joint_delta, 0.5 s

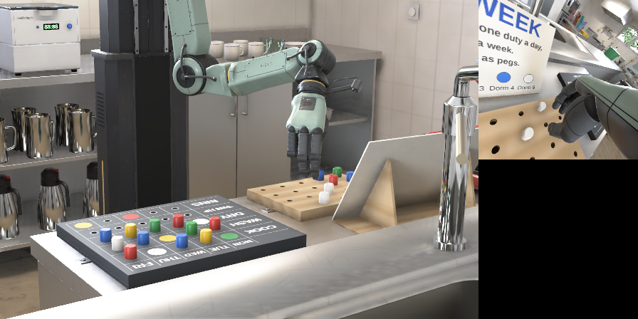R joints -24 3 105 -36 -94 67, 537 74 67, 1 -1 -100, 64 -77 1, 31, tips 19 31 148, 31 81 150, 9 81 150, -13 49 80. Torso joints 784. Camera 1855 -1032 511, -80 55 -24, 57 82 1

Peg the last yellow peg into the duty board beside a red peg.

R359582396483436622499t499499500i500500500m500500500r500500500
